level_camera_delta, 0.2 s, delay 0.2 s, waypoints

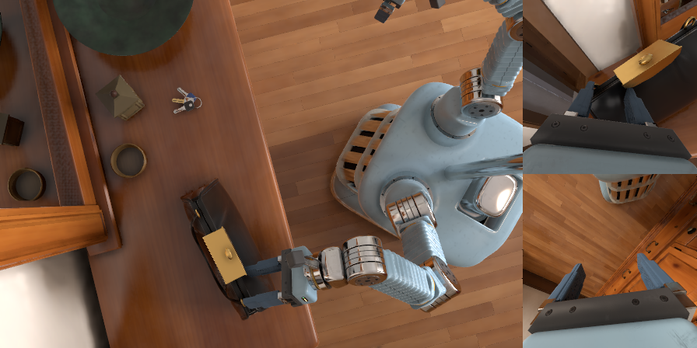R 318 1211 487, 0 100 0, -50 0 -86, 94. L -16 977 -167, -88 39 -27, 2 59 81, 55. Camera 2125, 0 100 5, 100 0 0

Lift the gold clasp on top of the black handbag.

R500500500500500500500 L500509501519497504501
